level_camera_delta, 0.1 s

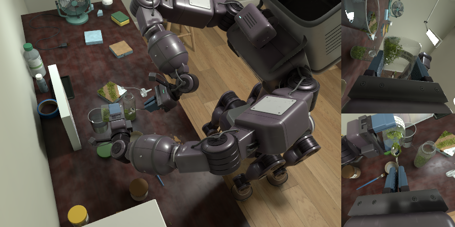R -37 849 710, -77 62 -14, -17 1 99, 7. L -164 865 686, -27 1 96, -4 -100 0, 63. Camera 1015, 4 78 62, 100 -5 0

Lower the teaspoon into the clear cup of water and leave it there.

R513487520501510499493 L500500500500500500494
